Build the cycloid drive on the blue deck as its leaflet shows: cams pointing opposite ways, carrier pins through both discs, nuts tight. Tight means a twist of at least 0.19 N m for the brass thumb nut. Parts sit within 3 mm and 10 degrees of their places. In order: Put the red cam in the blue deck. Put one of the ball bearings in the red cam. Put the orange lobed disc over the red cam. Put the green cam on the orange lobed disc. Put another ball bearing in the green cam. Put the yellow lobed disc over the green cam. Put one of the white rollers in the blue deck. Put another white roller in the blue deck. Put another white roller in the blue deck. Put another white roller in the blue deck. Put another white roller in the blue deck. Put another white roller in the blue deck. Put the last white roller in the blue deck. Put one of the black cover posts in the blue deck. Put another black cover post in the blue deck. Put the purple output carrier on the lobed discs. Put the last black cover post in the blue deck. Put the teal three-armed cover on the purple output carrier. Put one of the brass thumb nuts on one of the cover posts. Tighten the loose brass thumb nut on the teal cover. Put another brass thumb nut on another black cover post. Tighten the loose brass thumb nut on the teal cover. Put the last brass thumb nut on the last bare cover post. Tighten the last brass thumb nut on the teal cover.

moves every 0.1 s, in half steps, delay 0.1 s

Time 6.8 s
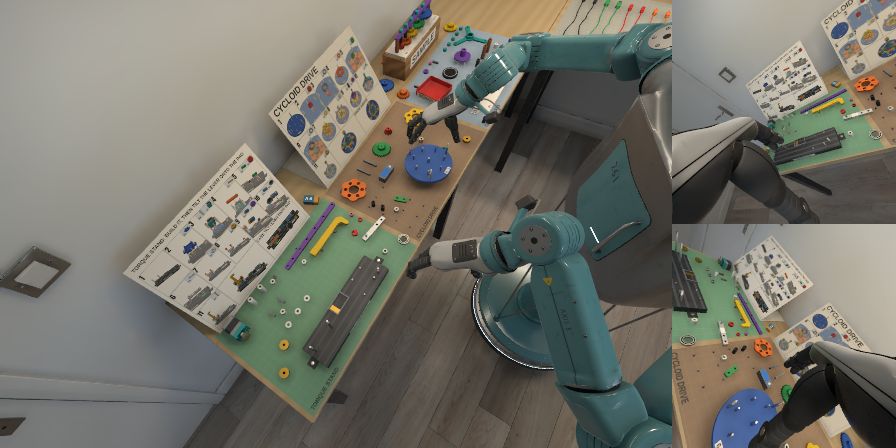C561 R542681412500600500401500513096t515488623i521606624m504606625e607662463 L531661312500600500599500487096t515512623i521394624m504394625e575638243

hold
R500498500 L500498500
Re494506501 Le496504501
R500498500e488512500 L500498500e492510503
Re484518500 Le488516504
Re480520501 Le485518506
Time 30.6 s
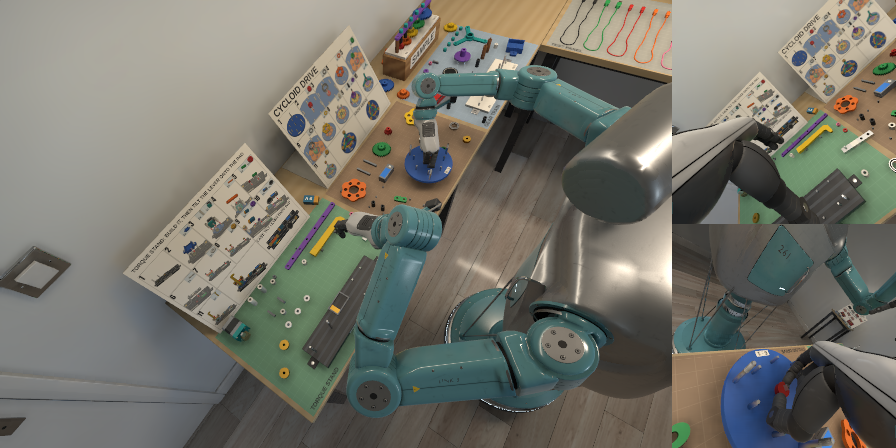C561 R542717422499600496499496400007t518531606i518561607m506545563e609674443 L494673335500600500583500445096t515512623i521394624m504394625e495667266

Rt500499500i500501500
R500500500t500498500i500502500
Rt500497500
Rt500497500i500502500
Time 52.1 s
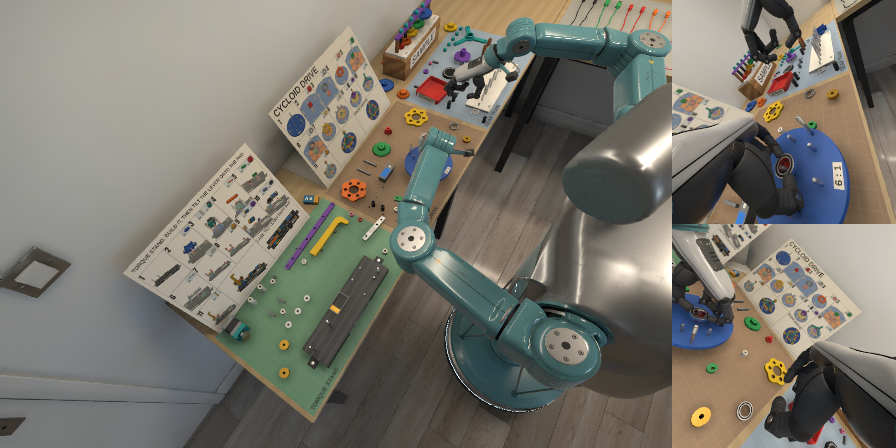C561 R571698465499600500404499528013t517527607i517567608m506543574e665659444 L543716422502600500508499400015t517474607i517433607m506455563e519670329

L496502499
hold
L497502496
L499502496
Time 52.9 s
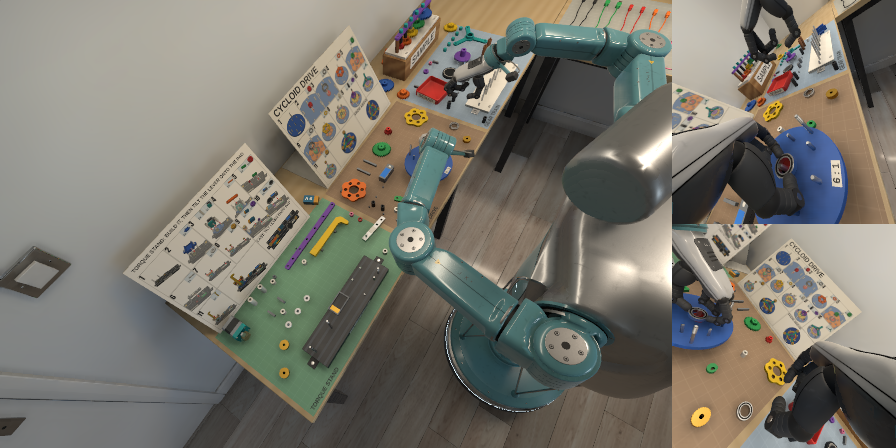C561 R571698465499600500404499528013t517527607i517567608m506543574e665659444 L543717421502600500508499400015t517474607i517433607m506455563e519670329

L501502504
L499502504
hold
L496502503
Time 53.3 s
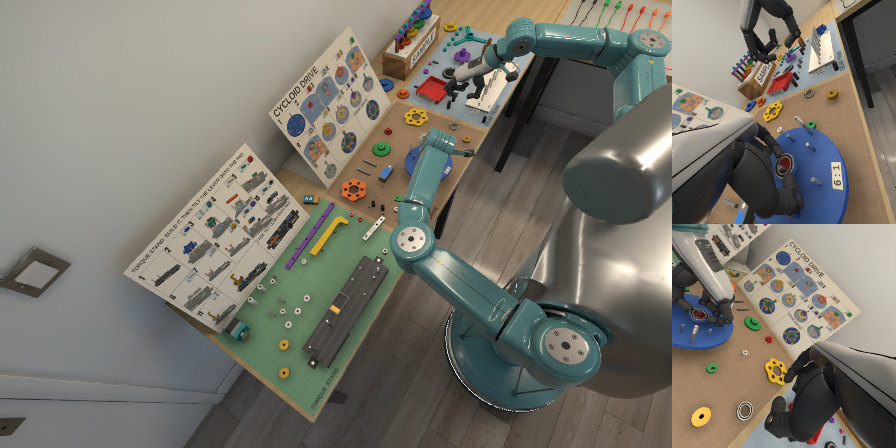C561 R571698465499600500404499528013t517527607i517567608m506543574e665659444 L543717422502600500508500400016t517475607i517433607m506455563e519670329

L496502501
L498502498
hold
hold
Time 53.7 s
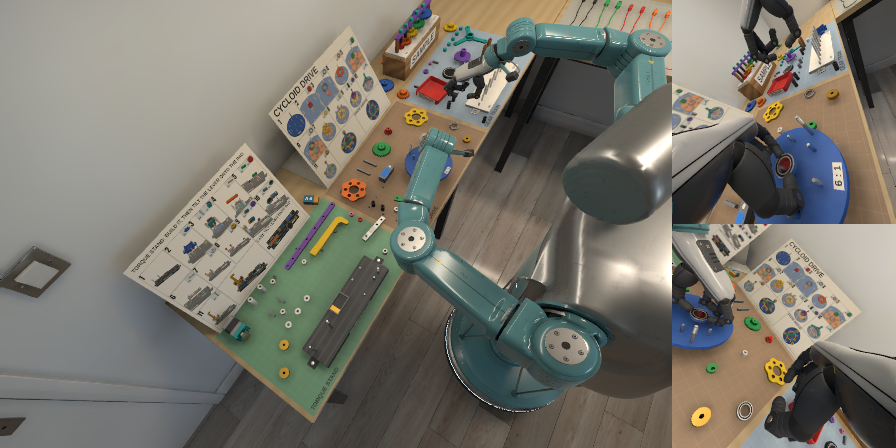C561 R571698465499600500404499528013t517527607i517567608m506543574e665659444 L543717422502600500508500400016t517475606i517433607m506455563e519670329

hold
L496502499
L494502499
L493502497
L495502495
L497504494
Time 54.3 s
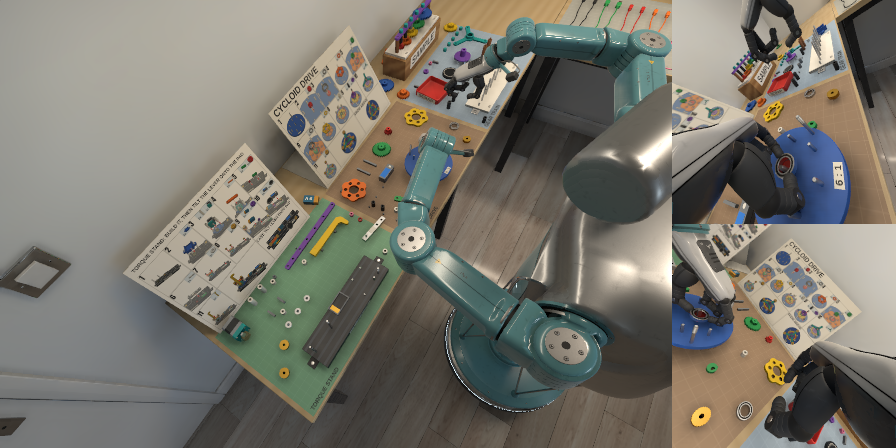C561 R571698465499600500404499528013t517527607i517567608m506543574e665659444 L542717422502600500508500400015t518474606i517433607m506455563e519670329

L499504494
L501504496
hold
L504502497
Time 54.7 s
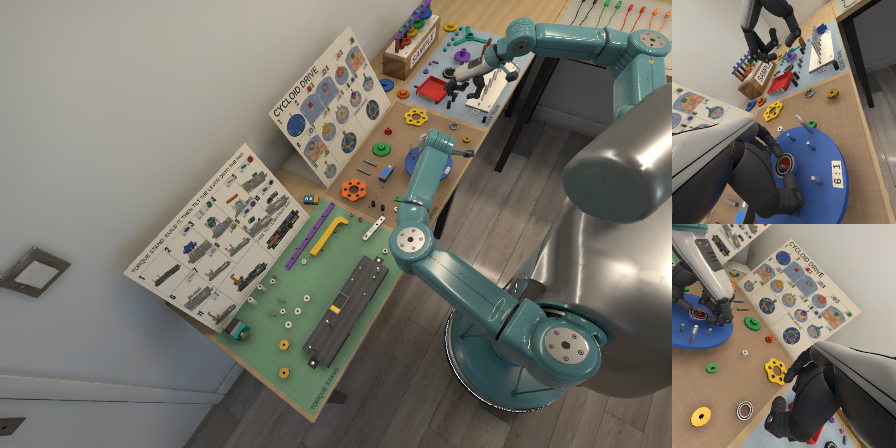C561 R571698465499600500404499528013t517527607i517567608m506543574e665659444 L543717422502600500508499400015t518474606i517432607m506455563e519670329

L504502499
L502502502
hold
L500502502
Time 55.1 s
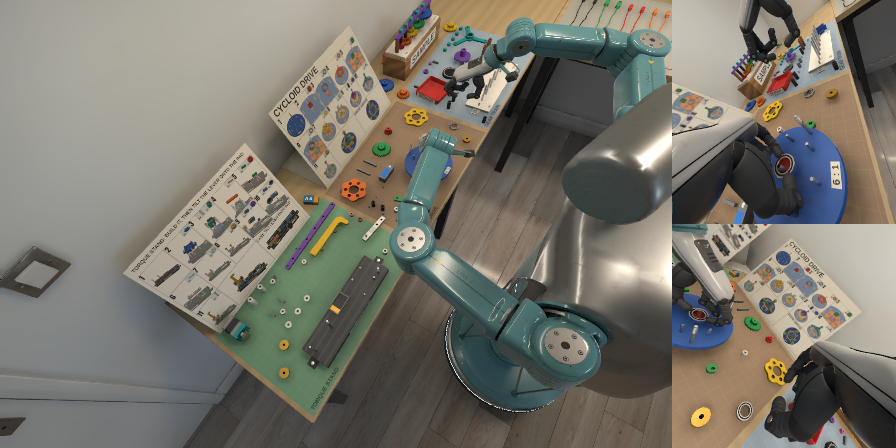C561 R571698465499600500404499528013t517527607i517567608m506543574e665659444 L543717422502600500508499400015t517474606i517432608m506455563e519670329

L499502504
hold
L496500503
L494502503
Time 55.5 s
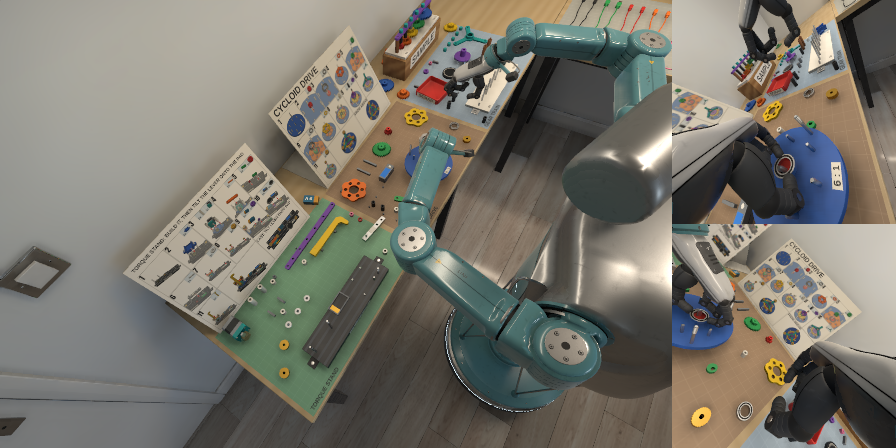C561 R571698465499600500404499528013t517527607i517567608m506543574e665659444 L543717422502600500508499400016t517475607i517433607m506455563e519670329

L494502501
L498502498
L499502496
Lt497496499
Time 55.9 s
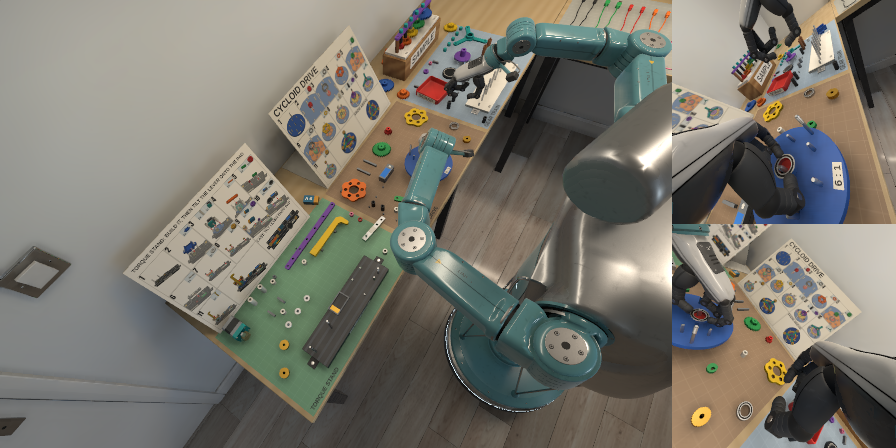C561 R571698465499600500404499528013t517527607i517567608m506543574e665659444 L543717422502600500508500400016t518475607i517433607m506455563e519670329

hold
hold
hold
hold
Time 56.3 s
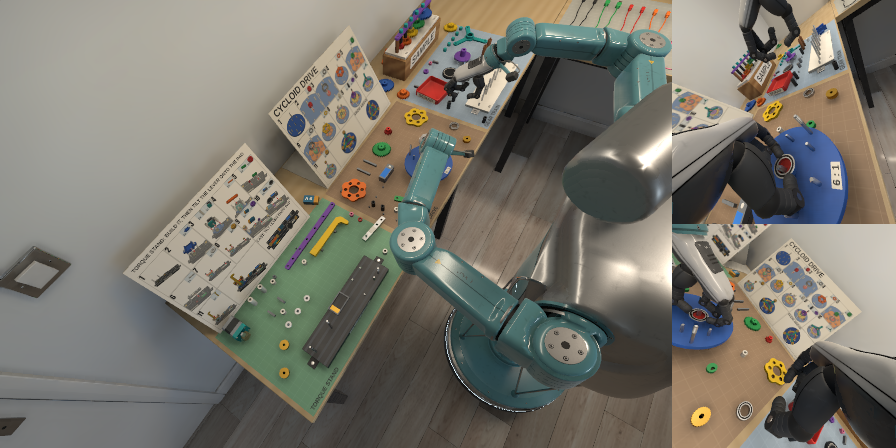C561 R571698465499600500404499528013t517527607i517567608m506543574e665659444 L543717422502600500508500400016t517475607i517433607m506455563e519670329

hold
L496502499
hold
L494502499
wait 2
L496504499
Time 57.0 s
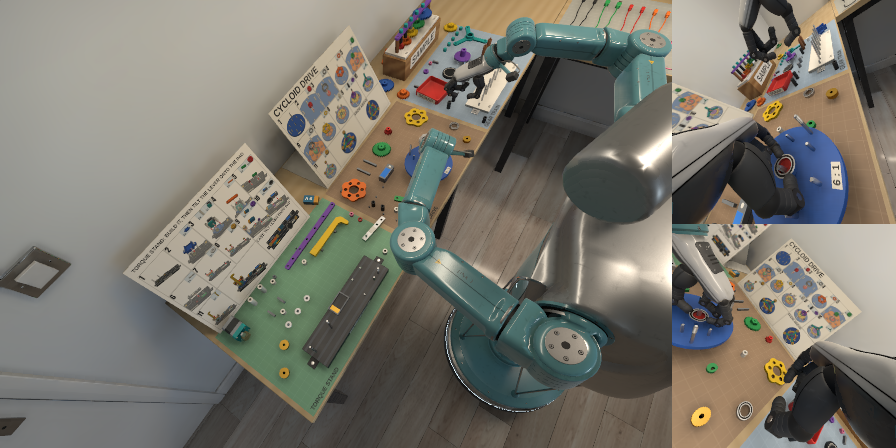C561 R571698465499600500404499528013t517527607i517567608m506543574e665659444 L543717422503600500508499400016t518475607i517433607m506455563e519670329

hold
hold
L500500500500500500500
hold
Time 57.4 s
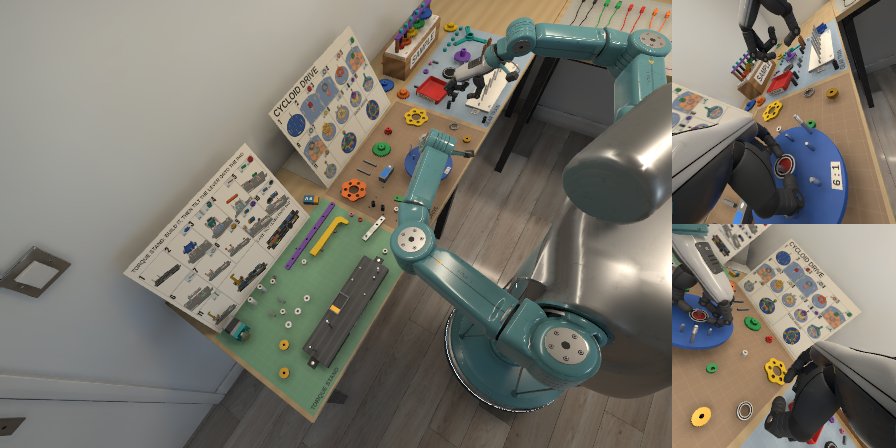C561 R571698465499600500404499528013t517527607i517567608m506543574e665659444 L543718422502600500509499400016t517475607i517433607m506455563e519670329

hold
hold
hold
Lt499498499i501504498
Lt500499500i500501500
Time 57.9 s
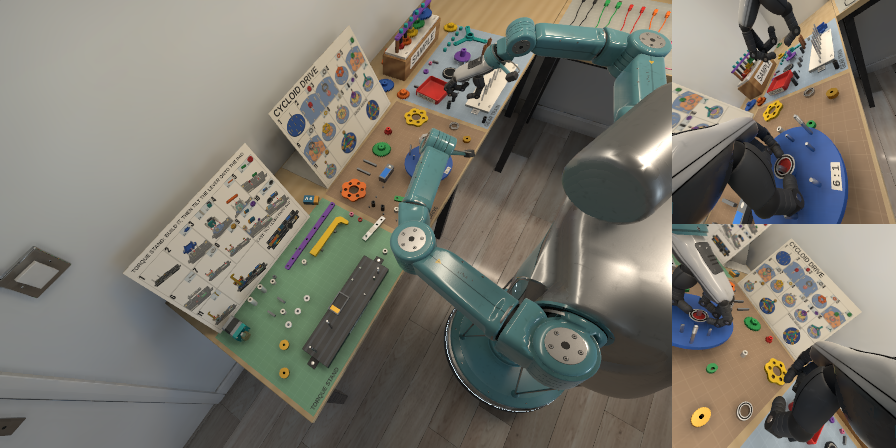C561 R571698465499600500404499528013t517527607i517567608m506543574e665659444 L543717422502600500509499400016t517475607i517433607m506455563e519670329

Lt500501500i500499500
Lt500502500i500498500
Lt499503500i500498500
Lt499503500i500498499
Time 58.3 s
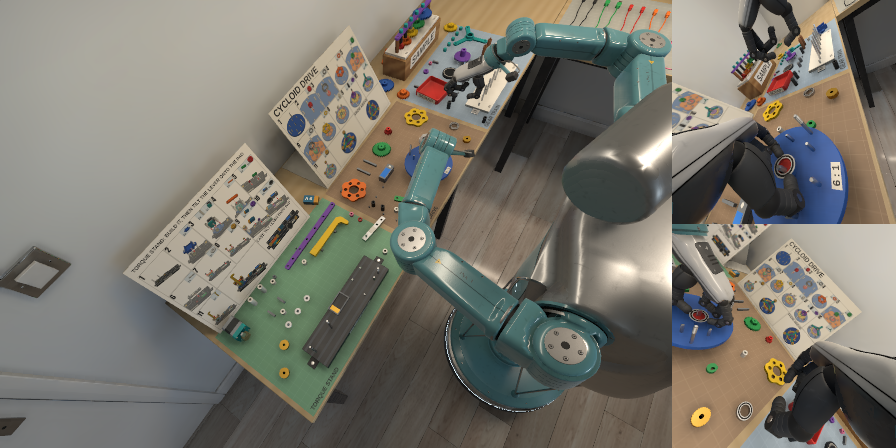C561 R571698465499600500404499528013t517527607i517567608m506543574e665659444 L543717422502600500509499400018t518476607i517431608m506455563e519670329

Lt499504500i500497500
hold
Lt498503500
hold
Lt498502500
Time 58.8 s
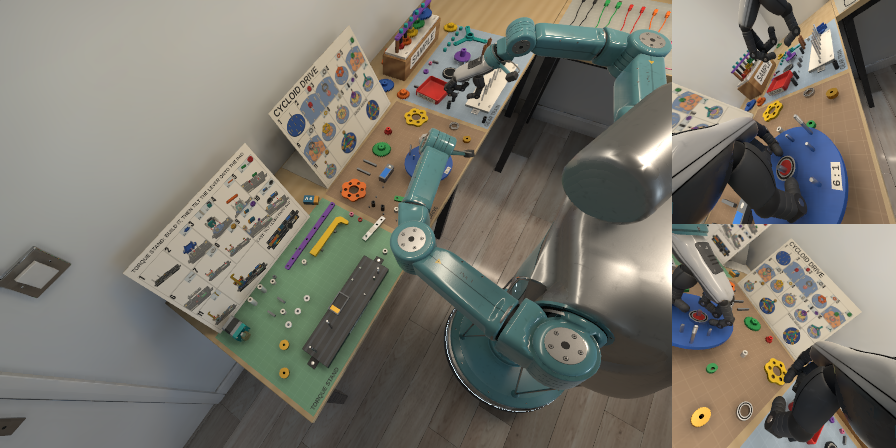C561 R571698465499600500404499528013t517527607i517567608m506543574e665659444 L543718422502600500509499400025t517481607i517428608m506455563e519671329

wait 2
Rt500499501i499501502 Lt498500500
Rt501494508i498507510
Rt502482516i498521516
Rt501472516i498529513 Lt498500500
Rt498469508i500528505
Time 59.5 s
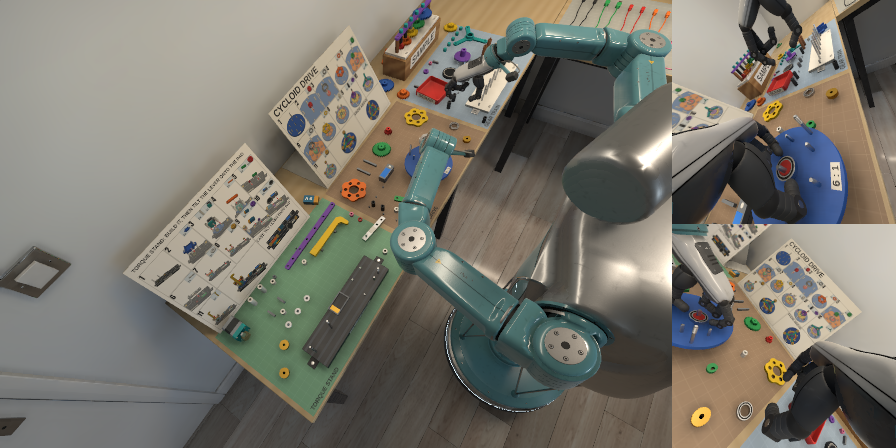C561 R571698465499600500404499528040t519510622i515588624m506543574e665659444 L543717422502600500509499400024t516481607i517428608m506455563e519671329

Rt498479502 Lt498499500
Rt497490499i501508499
Rt498495499
hold
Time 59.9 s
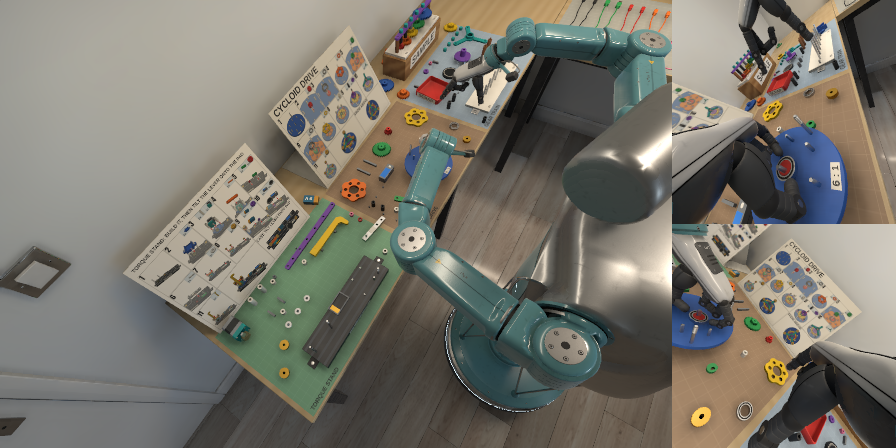C561 R571698465499600500404499528070t516489624i515606624m506543574e665659444 L543717422502600500509499400024t516480607i517428608m506455563e519671329

Rt500503501i500496502 L498494500
Rt500508502 L496484499502502500500
Rt500502501i500499501 L493466497e487466494
Rt500501500i500499500 L493444493500500500500t499500499e488448498
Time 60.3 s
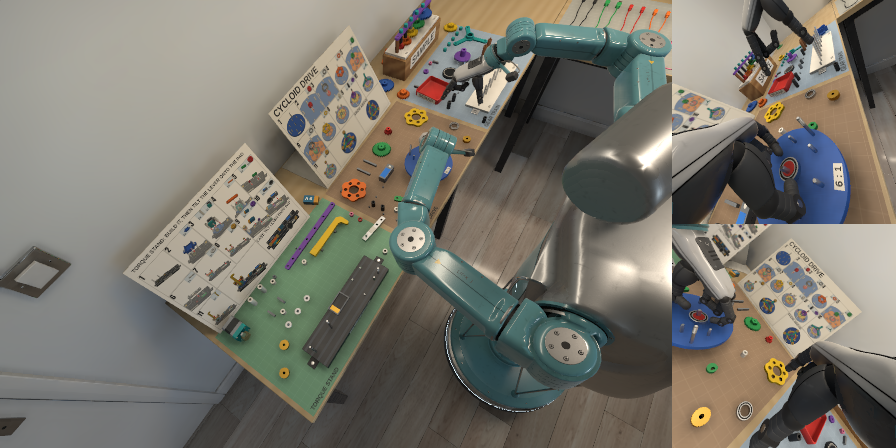C561 R571698465499600500404499528064t515494625i515602625m506543574e665659444 L542714422502600501508500400023t515480607i517428608m506455563e518668329

R495500497 L487436480500496500500t501499500m500501503e478452485
R486500490500502500500i500499500 L473446453500488500500i499500500m500501507
R467500479500504500500 L454464430500482500500m500502507
R447498465500506500500 L443478415498480500500t501500500m500500506
